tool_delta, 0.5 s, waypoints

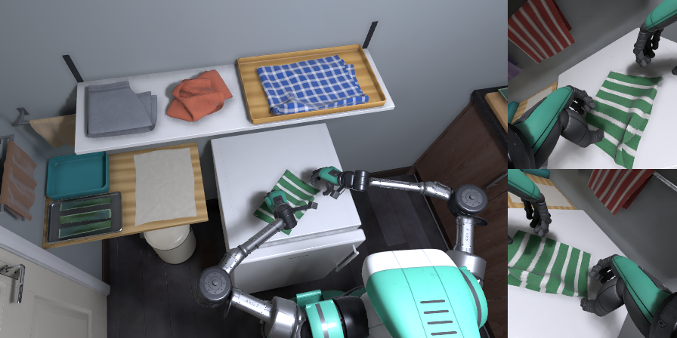R 314 1265 597, -12 99 -6, -62 -3 79, 46, tips 15 16 125, 21 77 125, 4 77 125, -13 77 122, -27 79 109. L 155 1266 514, 12 99 6, 30 2 -95, 46, tips 15 -16 125, 21 -77 126, 4 -77 126, -12 -77 121, -28 -79 109. Base. Camera 1360, 4 88 47, 100 -4 0

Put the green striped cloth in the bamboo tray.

R536488497490501555499t500500500m500500500r500501500l500500500 L504437494492506566501t500500500i500500500m500500500r500500500l500500500 B500500500
